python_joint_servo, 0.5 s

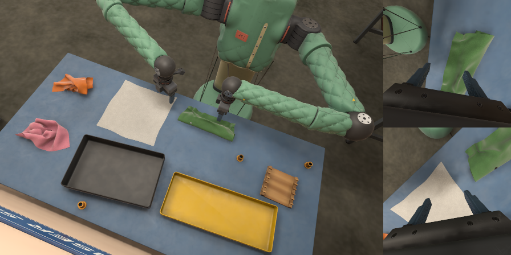R joints 112 64 -110 129 -83 84 -92, 591 -291 108, 0 0 -100, 42 91 0, 80. L joints 96 32 -95 128 92 -85 4, 547 -4 72, 0 0 -100, 100 -3 0, 80. Torso joints 548. Base. Camera 1199 -25 1089, -45 -8 -89, -35 93 9
right.servo_j([1.960, 1.119, -1.918, 2.252, -1.442, 1.471, -1.606])
right.gripper.move(0.080)
left.servo_j([1.679, 0.556, -1.664, 2.227, 1.609, -1.490, 0.069])
left.gripper.move(0.080)
torso.move(0.548)
base.move(0.000, 0.000, 0.000)

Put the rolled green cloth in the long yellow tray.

right.servo_j([1.931, 1.047, -1.914, 2.242, -1.452, 1.439, -1.195])
left.servo_j([1.676, 0.607, -1.667, 2.203, 1.605, -1.495, -0.005])
